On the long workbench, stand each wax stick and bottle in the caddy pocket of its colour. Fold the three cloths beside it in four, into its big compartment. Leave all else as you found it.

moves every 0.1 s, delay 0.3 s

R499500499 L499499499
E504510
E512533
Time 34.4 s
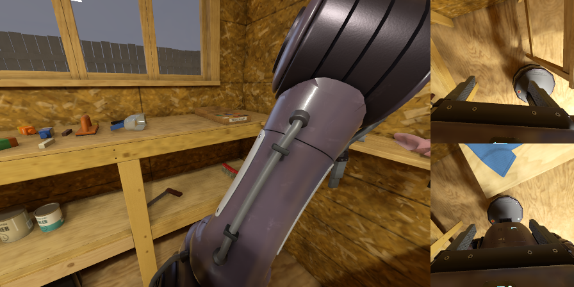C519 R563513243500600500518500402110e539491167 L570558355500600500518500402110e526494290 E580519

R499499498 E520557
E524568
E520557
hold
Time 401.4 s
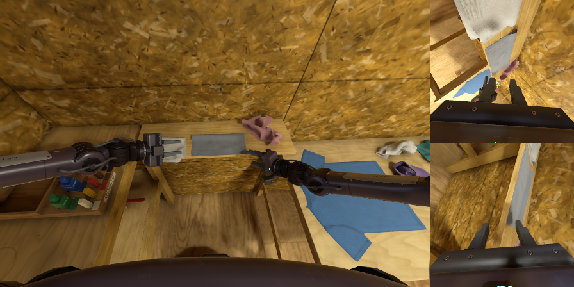C551 R540658357441550564466413536054e619568275 L467630350573549547500430572030e377552269 E500552

R489505508
R492504506
R495503504
R497502502
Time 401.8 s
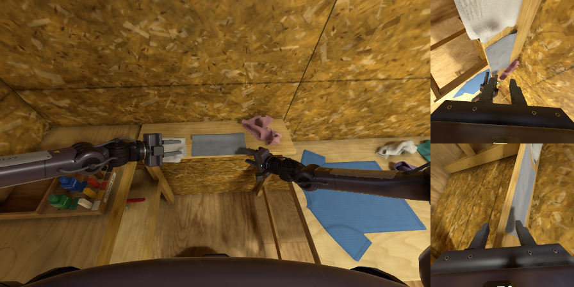C551 R534661362441550564466413536054e614572280 L467630350573549547500431572030e377552268 E500552

R499503501
R500504499
R500503498
R500502499
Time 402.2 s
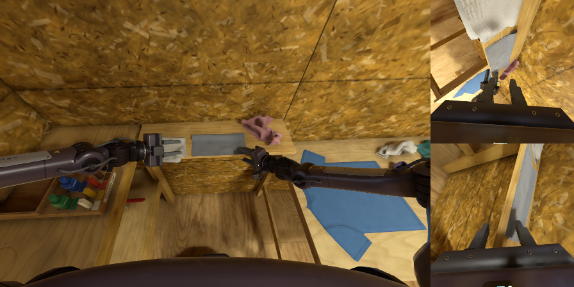C551 R532663364441550564466413536054e612573283 L467630350573549547500430572030e377552268 E500552

hold
R501501497
R501501495
R501502494
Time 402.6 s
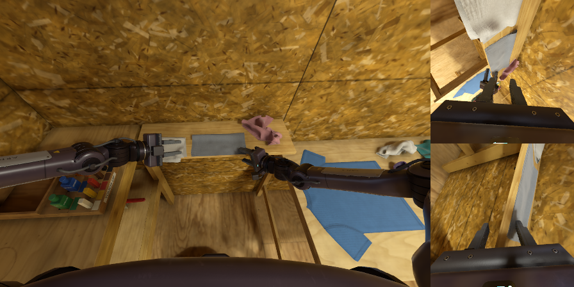C551 R532664365441549564467413536054e611575283 L467630350573549547500430572030e377552269 E500552

R501502492
R501501491
R501501491
R502502491
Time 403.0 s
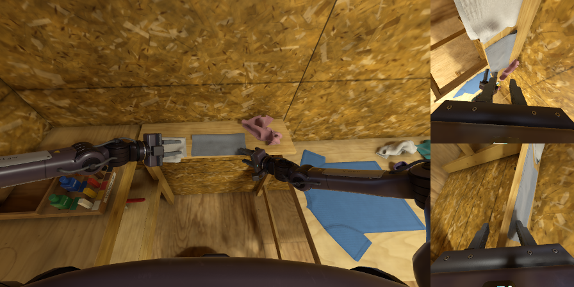C551 R532664363441549565467413536054e611575283 L467630350573549547500431572030e377552269 E500552

R502502491
R501501491
R501501491
R501501492e500497501
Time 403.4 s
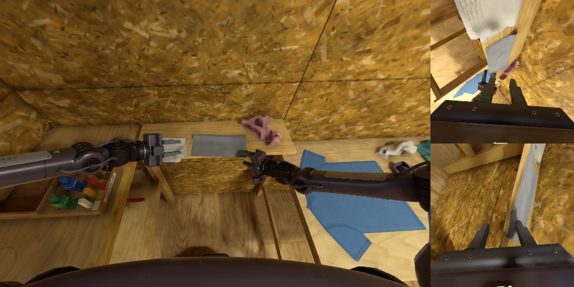C551 R532664360441549565467413536054e612574281 L467630350573549547500430572030e377552269 E500552

R500496495
R497490499499500500500
R496483503
R495481503
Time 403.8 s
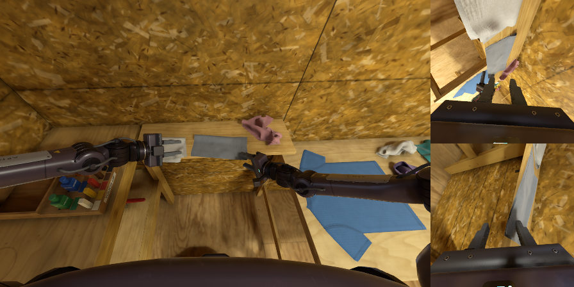C551 R532664358441549564466413536054e613574281 L467630350573549547500430572030e377552269 E500552

R497488501
R499495500
hold
hold
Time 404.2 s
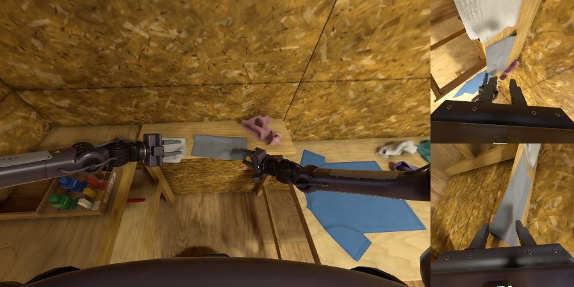C551 R530657359441550564467413537054e615571280 L467630350573549547500430572030e377552269 E500552

R500499499
R500499499500500500460
R500499499500500500460
R500499499500500500460
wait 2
R501499499501500500460
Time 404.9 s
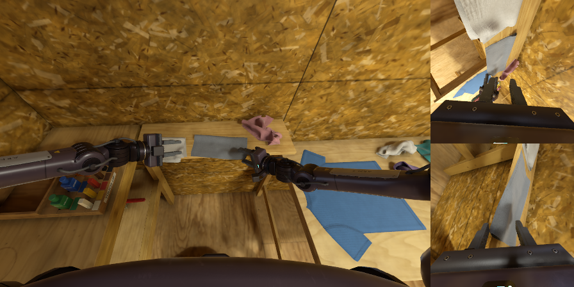C551 R530657359441550564467413537054e615570280 L467630350573549547500430572030e377552269 E500552

R501499499501500500472
hold
R500500498
hold
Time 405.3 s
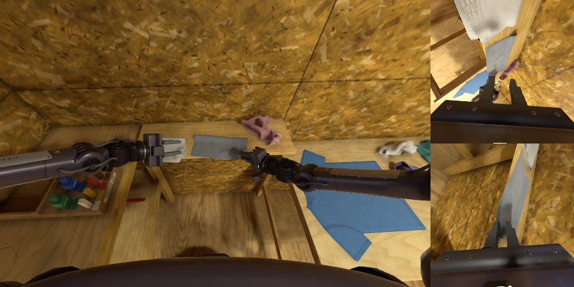C551 R530657359441549564466413536007e615570280 L467630350573549547500430572030e377552269 E500552

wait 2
R501499499501500501500
R501499499502500502500
R501500498505500504500
R502500497507500507500
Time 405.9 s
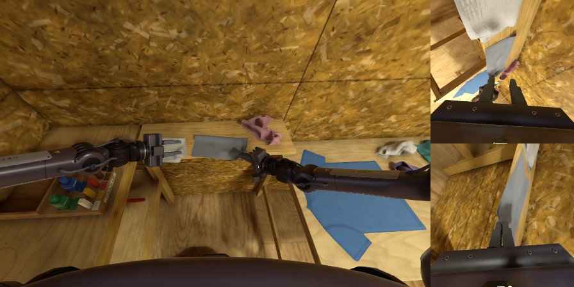C551 R530657359441549564466413536002e615570280 L467630350573549547500430572030e377552269 E500552

R503500496509500509500
R503499497512500511500
R503499496513500512500
R503500495512500511500
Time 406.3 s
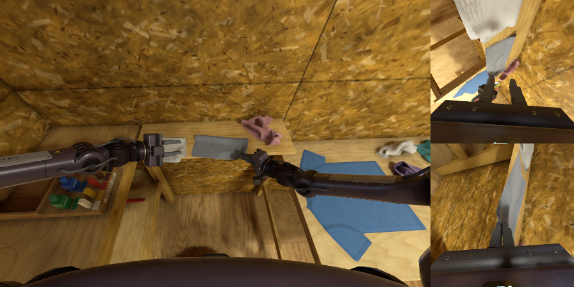C551 R531657358439541567472409531002e615574279 L467630350573549547500430572030e377552269 E500552

R503500495511501509500
R502499496509501508500
R502499497506500505500
R501499497503500503500
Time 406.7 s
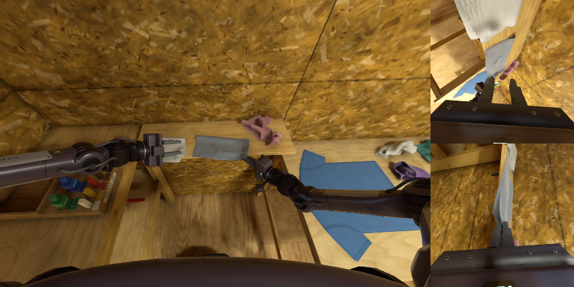C551 R532657357433518572488402513002e611584277 L467630350573549547500430572030e377552269 E500552

hold
hold
hold
hold
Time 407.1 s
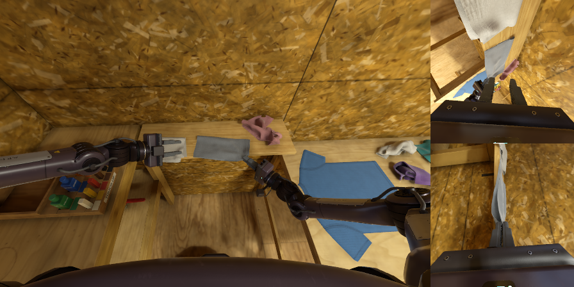C551 R533657356433505574496400504002e608590275 L467630350573549547500430572030e377552269 E500552

hold
hold
R501500500
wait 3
R500499499501500500540
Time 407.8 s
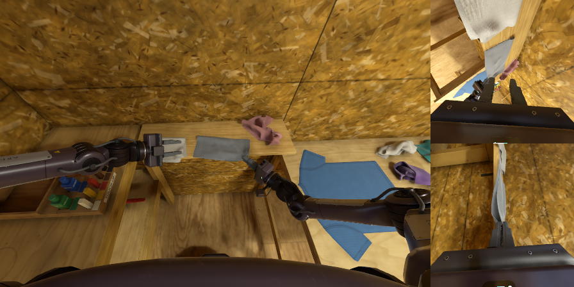C551 R533658356433505574497400504002e607591275 L467630350573549547500430572030e377552269 E500552

R500499499501500500540
R500499499500500500540
R500499499500500500540
R500499499500500500540
R500499498500500500531
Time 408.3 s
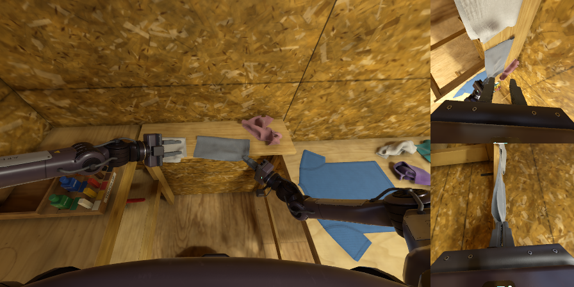C551 R533658356433505574496400503002e607591275 L467630350573549547500430572030e377552269 E500552

Re498499504
hold
hold
hold
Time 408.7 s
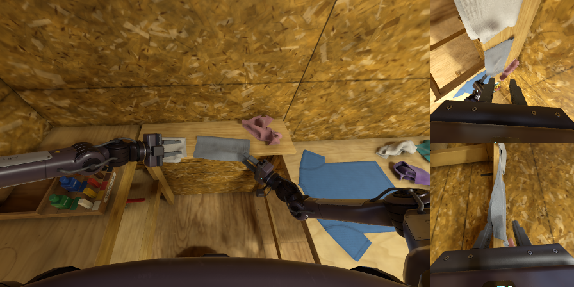C551 R533658356433505574496400504042e607591275 L467630350573549547500430572030e377552269 E500552

R500500499
R500502499
R500505499
R500508499
R501508499
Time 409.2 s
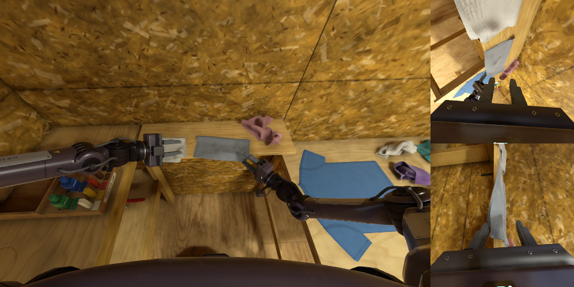C551 R533658356433505574496400504056e607590276 L467630350573549547500430572030e377552269 E500552

R501506499
R500504498
hold
hold
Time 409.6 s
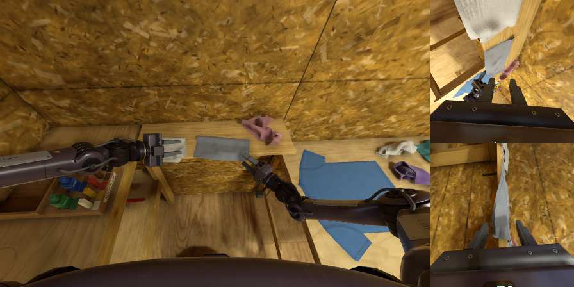C551 R533661356433505574496400503056e605593276 L467630350573549547500430572030e377552269 E500552

hold
R501498504501500502494
R502497508503500503500
R501498511
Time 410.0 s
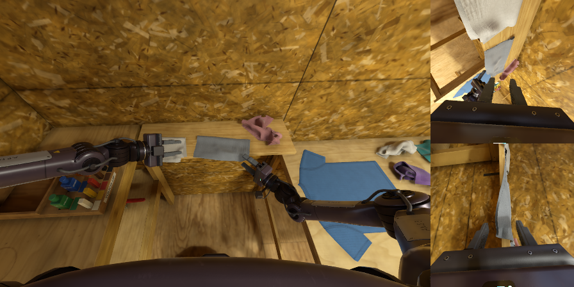C551 R533662356433505574496400504056e604594276 L467630350573549547500430572030e377552269 E500552

R501499512
R500498510
R500497505
R501496500
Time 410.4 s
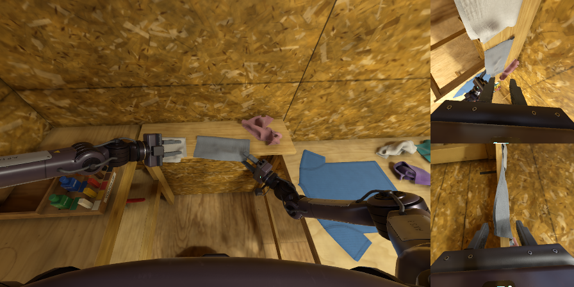C551 R533662361433501574499400501050e602596276 L467630350573549547500430572030e377552269 E500552

R501494497
R501494495
R501494493
R502494492
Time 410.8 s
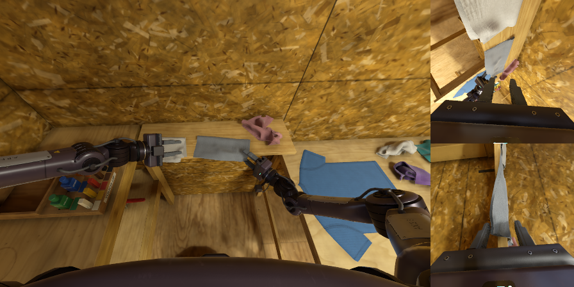C551 R533660363433501574499400501050e601596277 L467630350573549547500430572030e377552269 E500552

R501494492
R501494492
R502494493
R501493494
